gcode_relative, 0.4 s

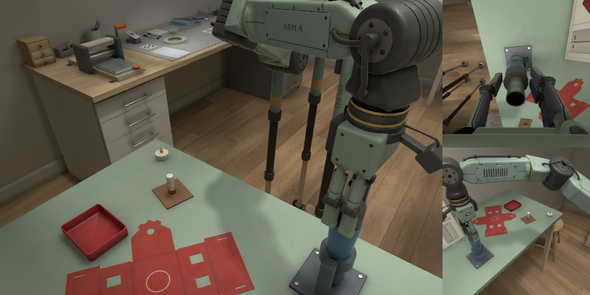R 607 479 175, 0 0 -100, 99 13 0, 53. Base. Camera 951 633 516, -49 -66 -57, -79 61 -3

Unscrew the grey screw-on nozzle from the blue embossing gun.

G91 G1 X-0.3 Y0.0 Z-0.1 A0.0 B0.0 C0.0 S5.8
